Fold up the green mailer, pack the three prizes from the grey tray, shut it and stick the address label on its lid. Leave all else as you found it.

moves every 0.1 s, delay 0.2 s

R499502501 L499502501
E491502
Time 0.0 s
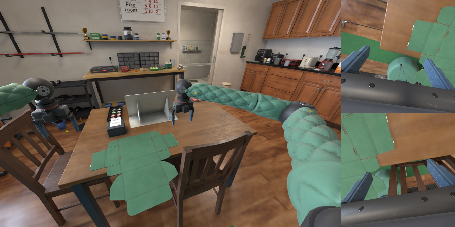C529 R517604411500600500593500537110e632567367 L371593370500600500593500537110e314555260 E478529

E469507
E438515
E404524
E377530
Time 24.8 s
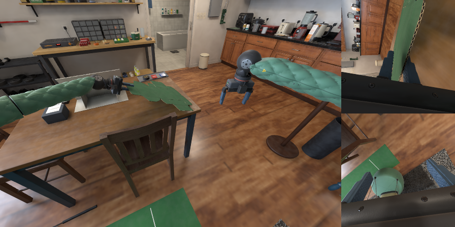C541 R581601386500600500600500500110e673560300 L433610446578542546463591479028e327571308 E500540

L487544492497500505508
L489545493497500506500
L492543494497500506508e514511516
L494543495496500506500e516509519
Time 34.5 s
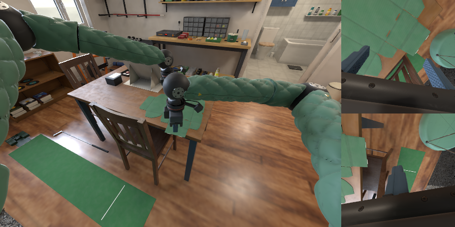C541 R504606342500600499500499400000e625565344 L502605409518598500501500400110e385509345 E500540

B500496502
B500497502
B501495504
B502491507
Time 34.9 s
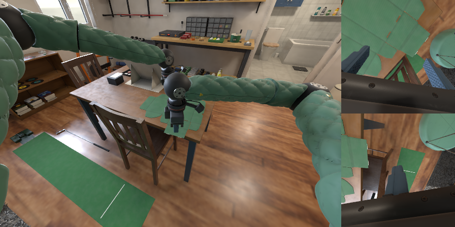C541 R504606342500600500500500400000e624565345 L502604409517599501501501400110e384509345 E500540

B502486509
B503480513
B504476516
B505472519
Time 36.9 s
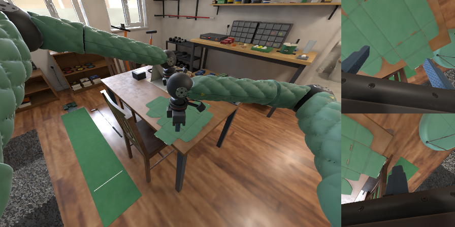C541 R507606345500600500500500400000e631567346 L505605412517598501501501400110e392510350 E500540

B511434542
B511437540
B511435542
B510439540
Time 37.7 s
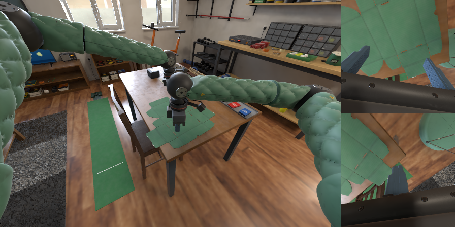C541 R507606345500600500500500400000e630566346 L505605412517599501501501400110e391510350 E500540

B508448533
B508453530
B508455529
B506460526
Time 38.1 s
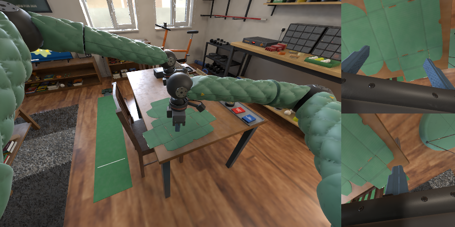C541 R507606345500600500500500400000e630566346 L505605412517599501501501400110e391510350 E500540

B505463524
B505467521
B505471519
B504476516
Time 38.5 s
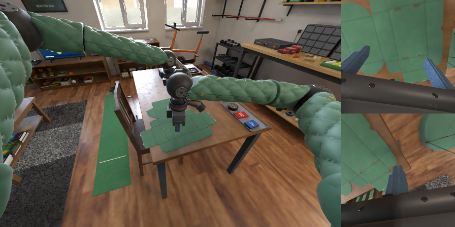C541 R507606345500600500500500400000e630566346 L505605412517599501501501400110e391510350 E500540

B503479514
B502484510
B502489507
B501494504
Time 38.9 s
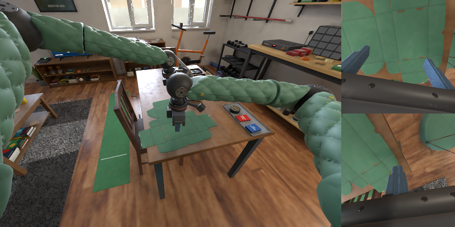C541 R507606345500600500500500400000e630566346 L505605412517599501501501400110e391510350 E500540

hold
hold
hold
hold
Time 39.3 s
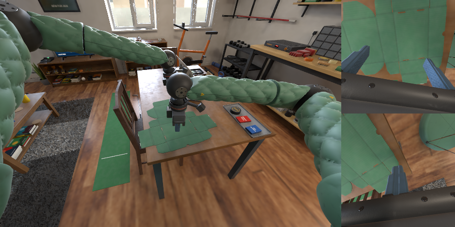C541 R507606345500600500500500400000e630566346 L505605412517599501501501400110e391510350 E500540

hold
B500498501
B500492506
B501483513
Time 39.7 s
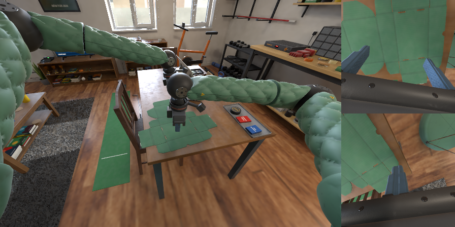C541 R507606345500600500500500400000e631566346 L505605412517598501501501400110e392510350 E500540

B502473520
B502463527
L503499499 B502456532
B503449537
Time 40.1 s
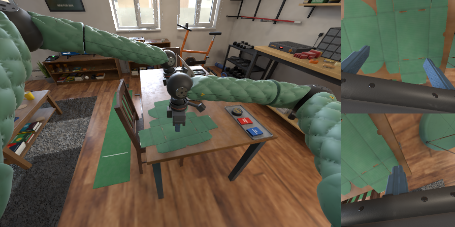C541 R507606345501600500500500400000e632566346 L505605412518598501501501400110e393510350 E500540

B504445540
B504441543
B504441543
B504444541
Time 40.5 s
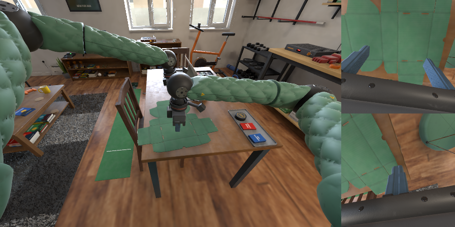C541 R507606345500600500500500400000e631566346 L505605412517598501501501400110e392510350 E500540

B504447539
B503451536
B502460529
B502467524
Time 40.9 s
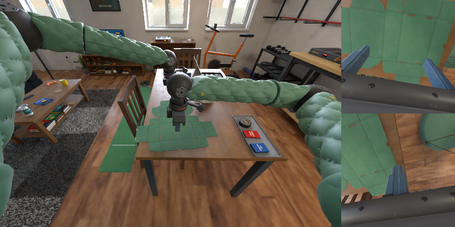C541 R507606345500600500500500400000e630566346 L505605412517599501501501400110e391510350 E500540

B501477516
B500488508
hold
hold
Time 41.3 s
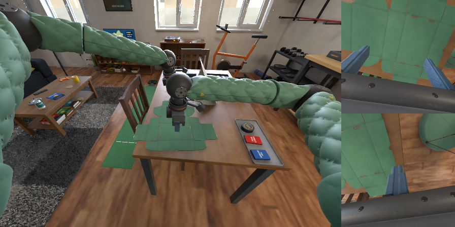C541 R506606345500600500500500400000e629566346 L504605412517599501501501400110e390510350 E500540

hold
hold
hold
hold
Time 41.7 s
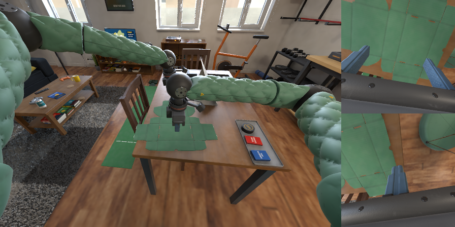C541 R507606345500600500500500400000e631566346 L504605412517598501501501400110e391510350 E500540

hold
hold
R506517500 L501517500
R513535501 L503536501e511526513
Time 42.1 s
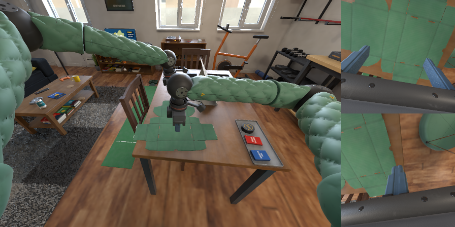C541 R507606345500600500500500400000e631566346 L505605412517599501501501400110e391510350 E500540

R517544502 L505546502e514528514
R518543503 L505543502e514530514
R516541502 L504542501500500500500e513531513
R515542501 L505543501e515532513
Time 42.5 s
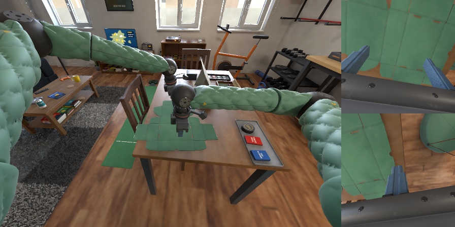C541 R512619346500600500500500400000e636573342 L506617413517598500501500400110e394517353 E500540

R510543500 L506541501e518531513
R505543501 L508541500e518532512
R495544500 L511542500e521533512
R489539500 L513537500e522531511
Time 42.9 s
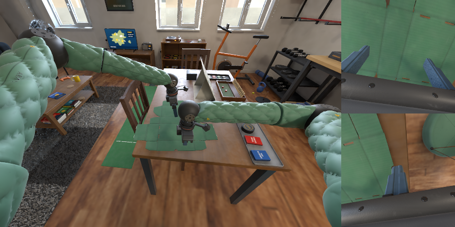C541 R518637347500600500500500400000e642582335 L508636414517599500501500400110e399527358 E500540

R490525499 L508524499e514523507
Le507514504
L499498498
hold
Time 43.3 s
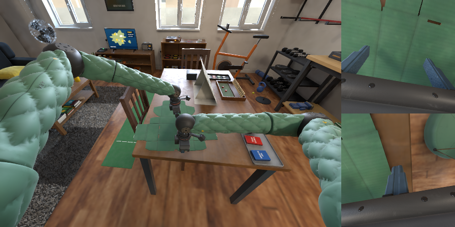C541 R515653347500600499501499400000e639591334 L513651414517599500501500400110e405536361 E500540

hold
R499499500
R499499501 L499498500
R499498500 L499497500
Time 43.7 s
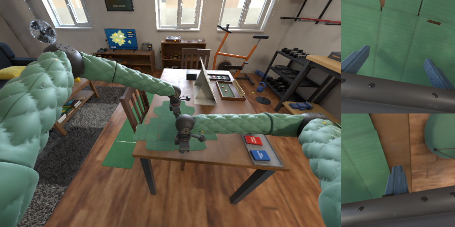C541 R515654347500600500500500400000e639591334 L513652414517598500501500400110e405536361 E500540

hold
hold
hold
R499506499 L499508499
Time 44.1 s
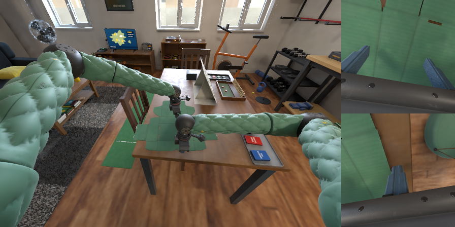C541 R515653347500600500500500400000e639591334 L513652414517598500501500400110e405536361 E500540

R499513499 L499517499e508517504
R499511499 L499519498
L500513499
R499499499 L500506499
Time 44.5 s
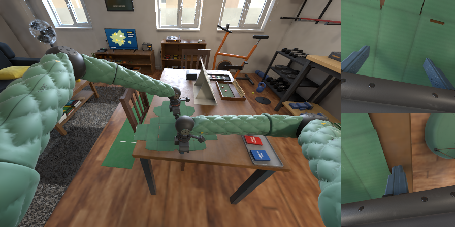C541 R515656348500600500500500400000e639593334 L513656414517599500501500400110e406538362 E500540

hold
hold
R500499500
hold
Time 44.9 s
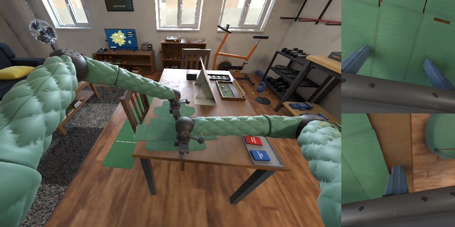C541 R515658348500600500500500400000e639593334 L513658415517599500501500400110e407540362 E500540

hold
hold
R500498499
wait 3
R499503502
R498507505
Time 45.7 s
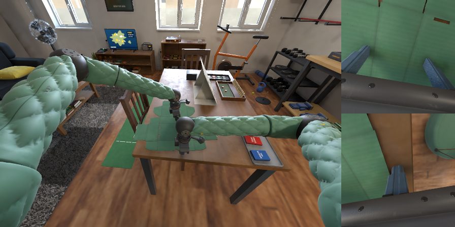C541 R516657348500600500500500400000e640593334 L513658415517599500501500400110e407540362 E500540

R498506507
R499501509
R499500508501500500500
R499499504
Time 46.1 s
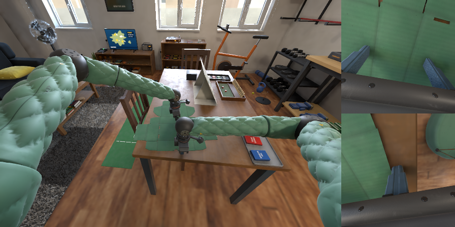C541 R515660350500600500501500400000e639594334 L513658415517599500501500400110e407540362 E500540

R499497504503500500500
R499493504506500500500
R499487504511500501500
R499483506515500501500
